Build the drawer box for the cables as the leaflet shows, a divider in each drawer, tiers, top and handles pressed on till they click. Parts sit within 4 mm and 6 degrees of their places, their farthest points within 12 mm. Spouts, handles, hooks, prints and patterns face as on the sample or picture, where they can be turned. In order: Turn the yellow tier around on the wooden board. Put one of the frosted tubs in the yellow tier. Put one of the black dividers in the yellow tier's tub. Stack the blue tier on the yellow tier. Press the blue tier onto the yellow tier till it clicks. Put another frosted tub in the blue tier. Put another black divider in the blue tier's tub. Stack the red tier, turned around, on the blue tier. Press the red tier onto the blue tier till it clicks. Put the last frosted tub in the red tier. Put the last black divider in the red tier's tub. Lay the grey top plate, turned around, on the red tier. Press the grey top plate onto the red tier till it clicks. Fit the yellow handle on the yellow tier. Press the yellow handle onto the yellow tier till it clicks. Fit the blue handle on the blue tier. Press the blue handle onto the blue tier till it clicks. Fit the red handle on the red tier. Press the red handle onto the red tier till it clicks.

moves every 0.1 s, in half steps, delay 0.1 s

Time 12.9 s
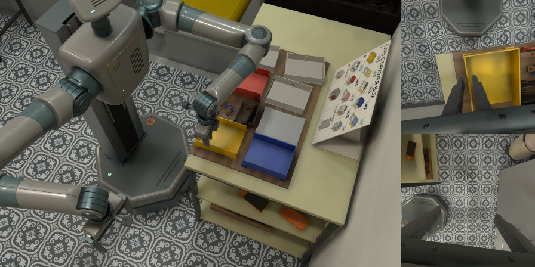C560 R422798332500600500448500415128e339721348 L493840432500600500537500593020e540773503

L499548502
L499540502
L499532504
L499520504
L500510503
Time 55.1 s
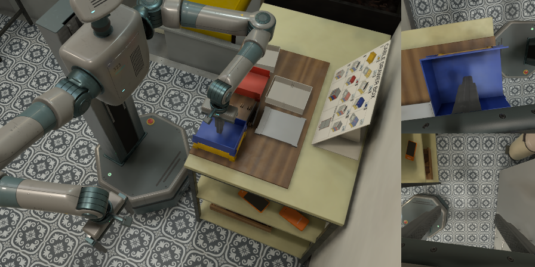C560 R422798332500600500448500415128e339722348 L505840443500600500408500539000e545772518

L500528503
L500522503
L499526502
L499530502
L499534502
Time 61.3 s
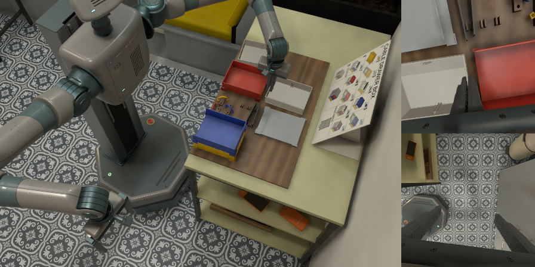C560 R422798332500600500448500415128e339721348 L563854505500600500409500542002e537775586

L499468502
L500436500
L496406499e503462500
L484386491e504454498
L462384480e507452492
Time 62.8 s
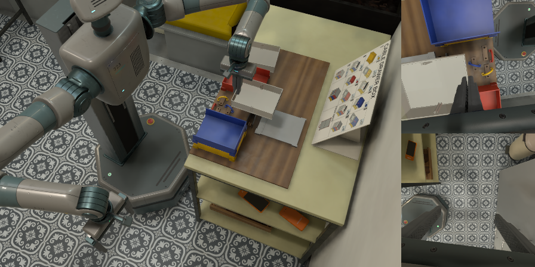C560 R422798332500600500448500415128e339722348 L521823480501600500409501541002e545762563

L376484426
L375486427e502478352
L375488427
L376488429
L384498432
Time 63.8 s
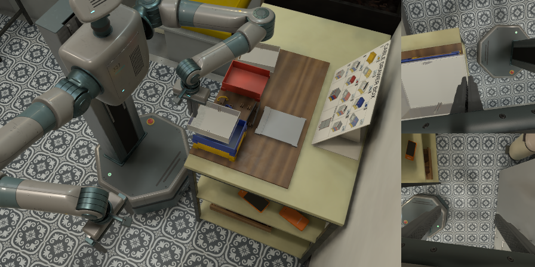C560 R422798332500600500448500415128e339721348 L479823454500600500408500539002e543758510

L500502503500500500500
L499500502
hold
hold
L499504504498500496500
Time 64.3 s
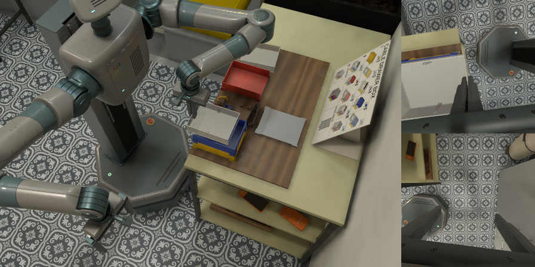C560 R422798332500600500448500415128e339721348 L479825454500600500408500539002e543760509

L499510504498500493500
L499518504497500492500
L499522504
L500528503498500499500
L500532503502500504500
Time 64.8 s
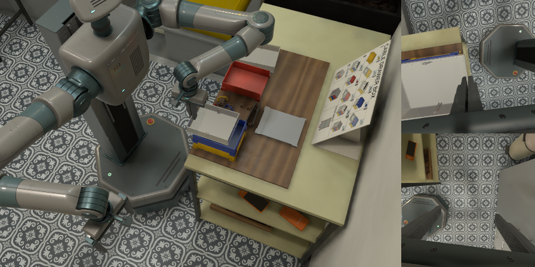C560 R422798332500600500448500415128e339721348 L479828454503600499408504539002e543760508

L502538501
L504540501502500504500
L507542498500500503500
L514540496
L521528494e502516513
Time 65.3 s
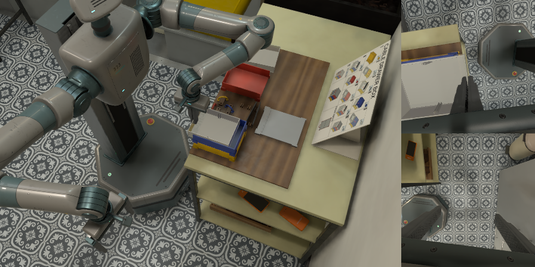C560 R422798332500600500448500415128e339721348 L480836454500600500408500539002e543767509

L525516493
L525504493
L519500493
L512498495
hold
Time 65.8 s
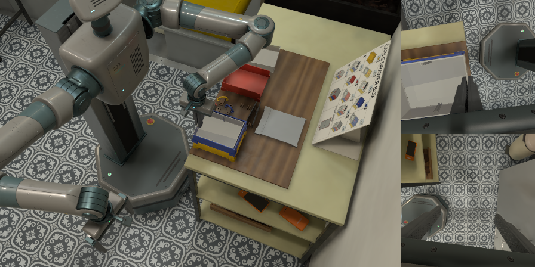C560 R422798332500600500448500415128e339721348 L484839452500600500408500539002e544769512

hold
L500498503
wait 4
L502498504
hold
hold
hold
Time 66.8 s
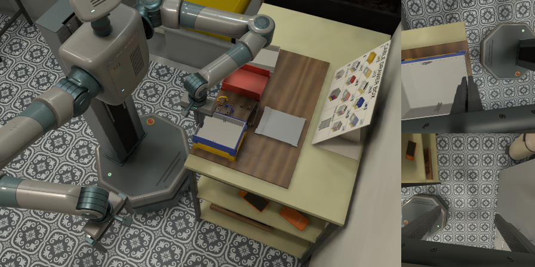C560 R422798332500600500448500415128e339721348 L485839452500600500408500539002e544769513

hold
L499498502500500500515
hold
hold
hold
L500494503
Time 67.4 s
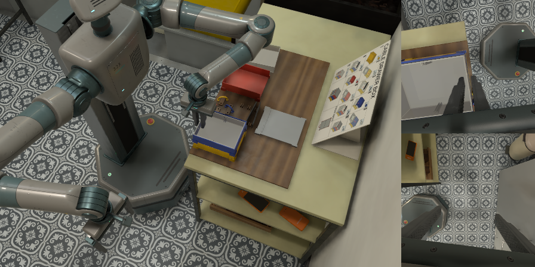C560 R422798332500600500448500415128e339721348 L485839452500600500408500539017e544769513

L499482504
L499460504
L499432504
L510412506
L532406515500502500500
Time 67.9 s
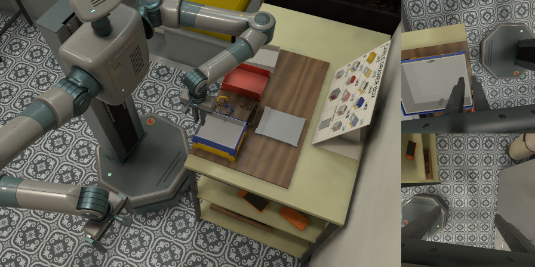C560 R422798332500600500448500415128e339721348 L485832452500600500408500539017e544766513

L563428526500502500497
L592466538500504500500
L611502547500504500500
L619522549500506500500e513518613
L621534550
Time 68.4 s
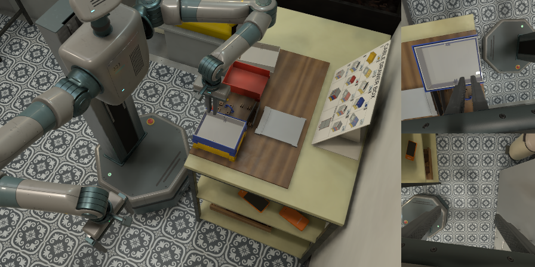C560 R422798332500600500448500415128e339721348 L501822458500600500409500541014e547759526

L619540549500506500500
L617550549501504498497
L614556546500506497500
L608562544
L598564540498504499500
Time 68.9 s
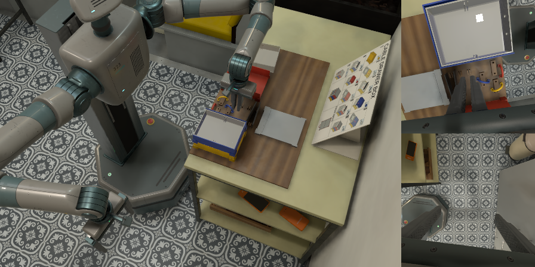C560 R422798332500600500448500415128e338722348 L525832467500600500410500544011e547765547

L577556533
L555542525
L534524516500502497500
L516512509
hold
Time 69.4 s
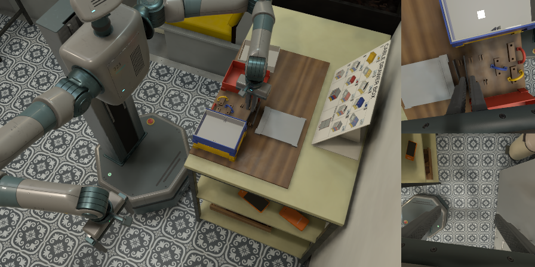C560 R422798332500600500448500415128e338722348 L538842472500600500411500546011e546771557

hold
hold
L499506502
L499514502
L499528502
L499538502
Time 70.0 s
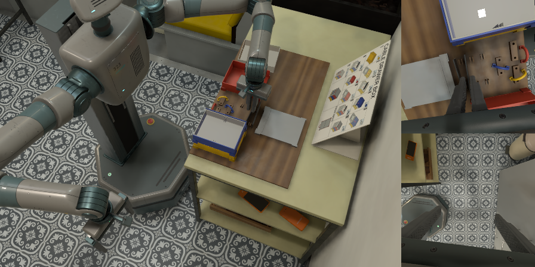C560 R422798332500600500448500415128e338722348 L539844472501600500411501546011e546772557

L499544502
L500542500e500514494
L499536502e500512494
L499526502
L499516502
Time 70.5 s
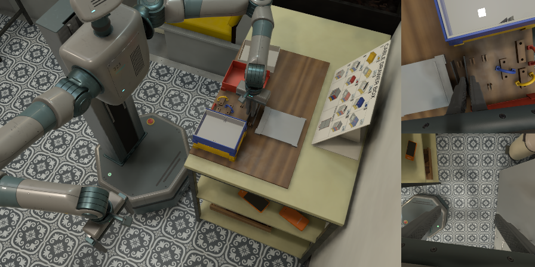C560 R422798332500600500448500415128e338722348 L539852472501600500411500546011e546775556

hold
L500502503
L500500503500500500489
hold
hold
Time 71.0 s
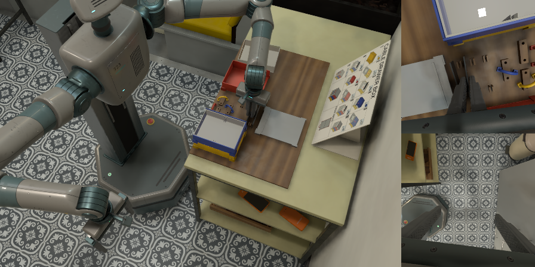C560 R422798332500600500448500415128e338722348 L539854472501600500411501546002e546776556

hold
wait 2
L499486502
L499472502
L499446502
L500422503
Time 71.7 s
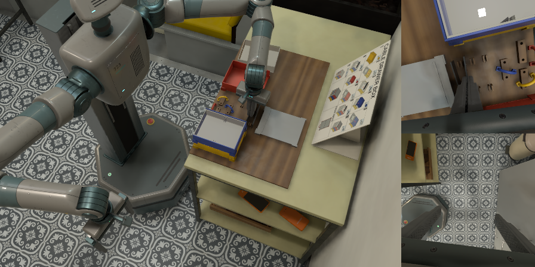C560 R422798332500600500448500415128e338722348 L539851472501600500411500546002e546776556

L500396503
L497380500
L485378492502498501500
L469388478
L445418457502496501500e506450441
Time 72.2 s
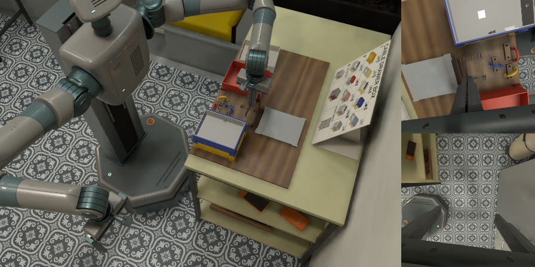C560 R422798332500600500448500415128e338722348 L537828471500600500411500546002e547764555

L422450437500496500500
L406474425500494500500
L398486419499494502500
L397490417499492502500
L398494419
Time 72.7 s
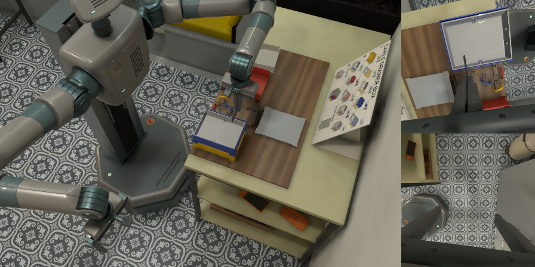C560 R422798332500600500448500415128e339722348 L522821457500600501409500543002e547759540

L407502427499494502500
L421514439
L446524461499496502500
L472528481
L490520496
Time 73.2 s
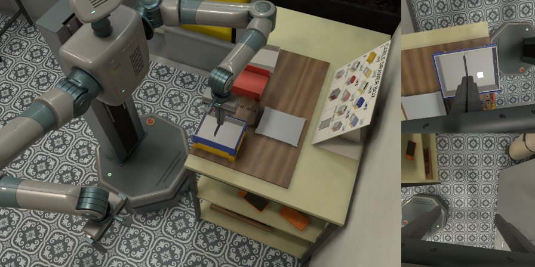C560 R422798332500600500448500415128e339722348 L505823444500600501408500539002e545759520

L497510500498500499500
hold
hold
hold
hold
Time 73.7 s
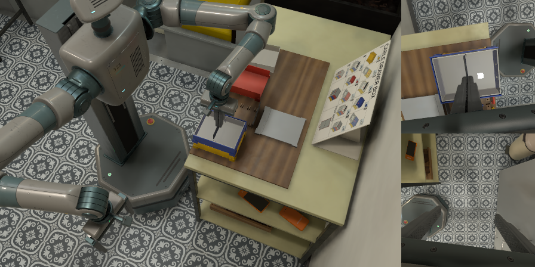C560 R422798332500600500448500415128e338722348 L505825443500600500408500539002e545761518

L502506504
L502514504
L502520504
L500522503
L500524503
L497528503
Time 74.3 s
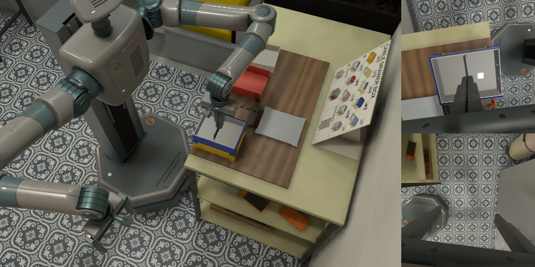C560 R422798332500600500448500415128e339722348 L505828444500600500408500539002e545763518

L497532503
L499538504
L500540503e500520500
L500538503
L500530503
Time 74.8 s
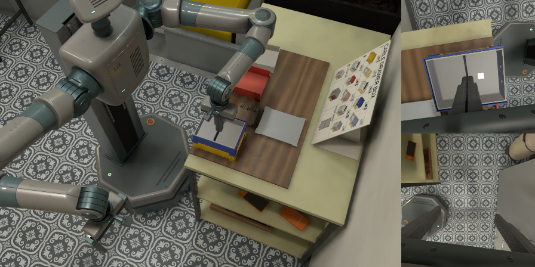C560 R422798332500600500448500415128e339722348 L505835444500600500408500539002e545767518

L499522502
L499514502
hold
hold
hold
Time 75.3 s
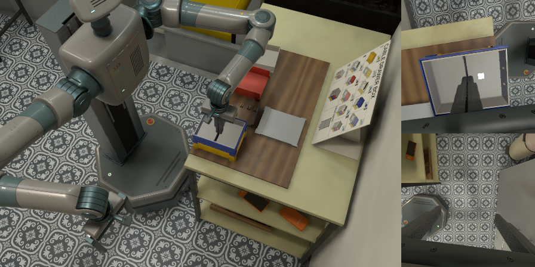C560 R422798332500600500448500415128e339722348 L505838444501600500408501539002e545768518

L500504503
L500502503499500502515
L500500503
hold
hold
L497494503
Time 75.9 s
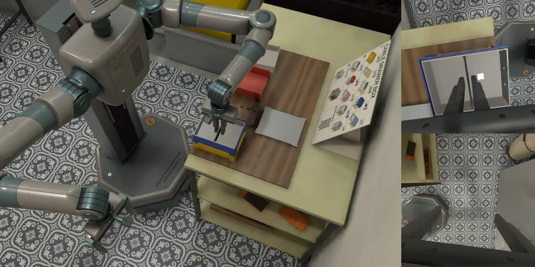C560 R422798332500600500448500415128e339722348 L505839444500600500408500539017e545769519

L497484503
L499470502
L500438503
L500414506500504500500
L506416524500516500500
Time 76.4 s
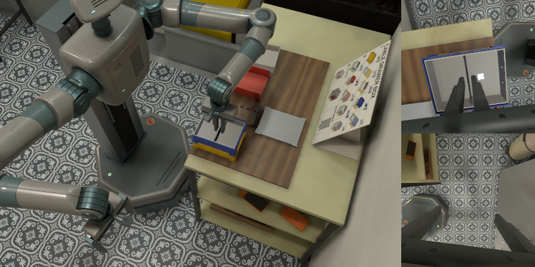C560 R422798332500600500448500415128e339722348 L505834444500600500408500539017e545766519

L510436543500530500500
L514468560500540500500
L519490567500546500503
L519504570500548500500
L519510570500550500500
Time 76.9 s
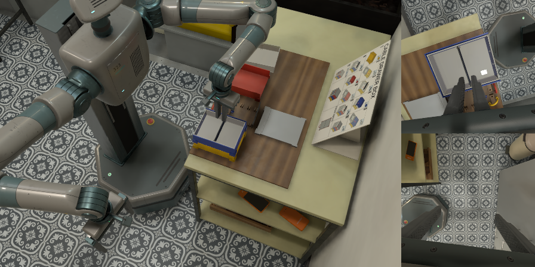C560 R422798332500600500448500415128e339722348 L507823451500600499417501556018e547760527

L517512568503550500500
L517512568503550500500e503506569
L519514570500550500500
L519514570500550500500
L519516570500550500500
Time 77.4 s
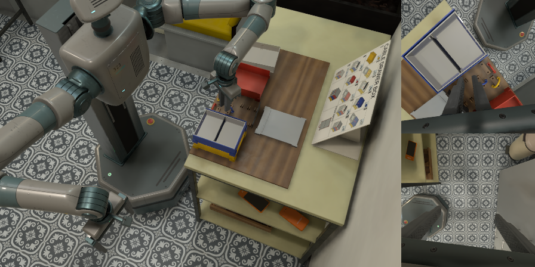C560 R422798332500600500448500415128e338722348 L511825465500600500442500582020e548762542

L519516570500548500500
L519518570500548500500
L519518570500548500500
L519520570501550498500
L519520570501550498500
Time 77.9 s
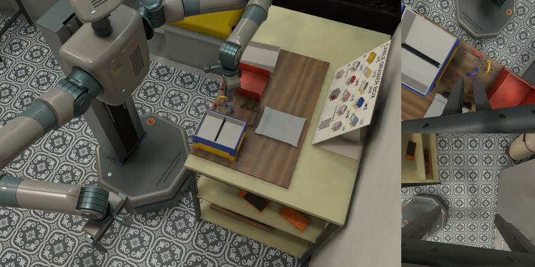C560 R422798332500600500448500415128e338722348 L515829479500600499474501597020e546765558

L519518570501550498500e481506574
L520518568500550500500
L517518568500550500500
L517520568500548500500
L518518564500546500500
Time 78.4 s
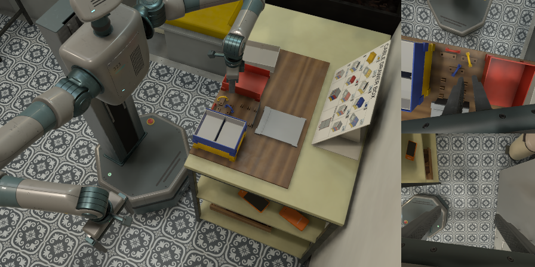C560 R422798332500600500448500415128e339721348 L519833493500600499510501600020e542767575

L515518559500542500500
L512514547500534500500
L508510534501524498500
hold
L501500508
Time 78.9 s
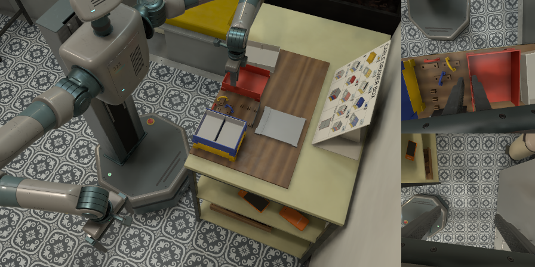C560 R422798332500600500448500415128e339721348 L523837504500600499538501593020e536769588

hold
hold
hold
L499508502
L500520500
L500536500502500501500
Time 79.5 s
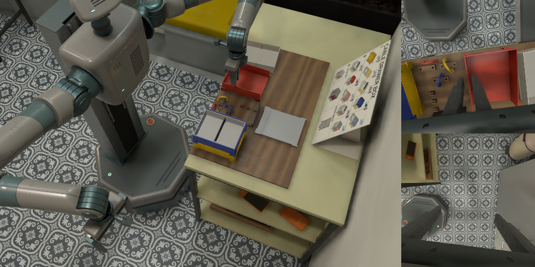C560 R422798332500600500448500415128e339721348 L523838504500600500539500592020e536769588

L500544500
L500548500
L499546502e500518497
L499540502e500516497
L499532502e500512500
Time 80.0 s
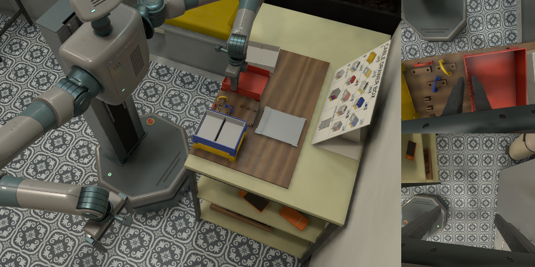C560 R422798332500600500448500415128e339721348 L523847504499600501539500592020e537773587

L499522502e500510500
Le500506500
hold
L499498502500500500480
hold
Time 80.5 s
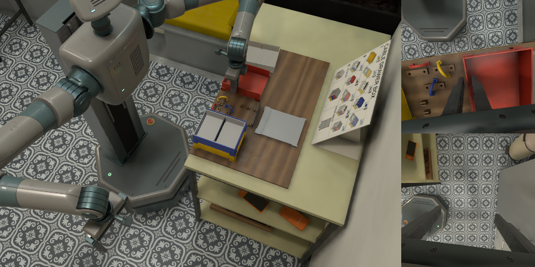C560 R422798332500600500448500415128e339721348 L523850504500600501539500592018e536775587

hold
hold
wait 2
L499486502
L499468502
L499434502
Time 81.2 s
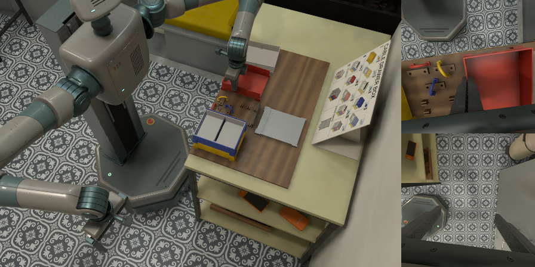C560 R422798332500600500448500415128e339721348 L523849504499600500539500592002e536775587

L500406500
L501388490500492500500e509446489
L500388479500482500500e515444473
L502414462500468500500e520456456
L504446450500458500500e525472442
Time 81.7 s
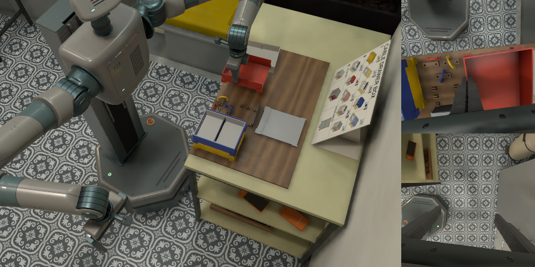C560 R422798332500600500448500415128e339721348 L523829501500600500531500595002e538764585

L508472446500452500500
L509482444500450500500
L511484445500450500500
L509486447498450499500
L509484450498450499500
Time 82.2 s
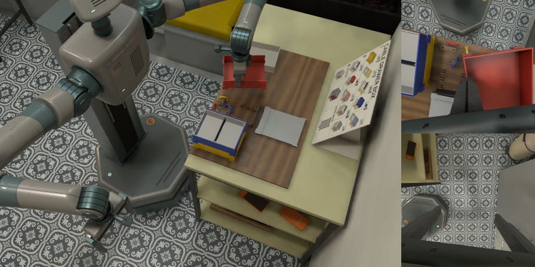C560 R422798332500600500448500415128e339721348 L525825491499600500500500600002e542762575

L512484452498450499500
L513484455500450500500
L514484457500448500500
L513484458500448500500e510486455
L513484461498450499500e507486458
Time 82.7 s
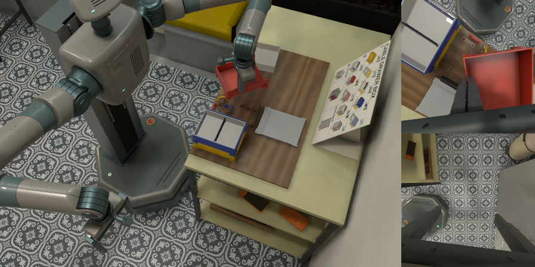C560 R422798332500600500448500415128e339721348 L528822481499600500464500593002e545761564

L513486464498450499500e506486463
L512488468498450499500e505490464
L512486471500448500500e504486469
L511488472500450500500e503488466
L511490475500450500500
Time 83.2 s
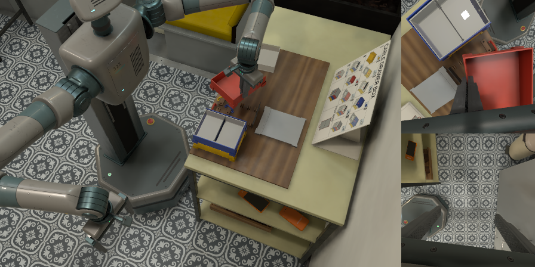C560 R422798332500600500448500415128e339721348 L530819473500600500433500574002e546758557

L511492475500450500500
L510494477500448500500
L507496480500448500500
L507494483500450500500
L505496486500450500500
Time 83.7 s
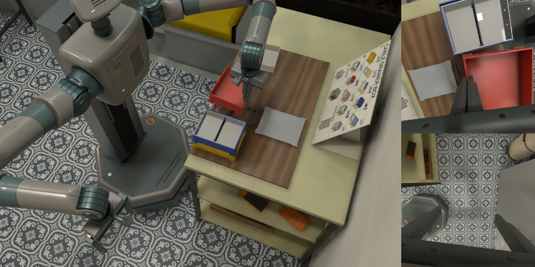C560 R422798332500600500448500415128e338721348 L532818468499600500411500545002e547756552

L502494486500450500500
L501496487500450500500
L499496489500450500500
L498496490500450500500
L495496490500448500500
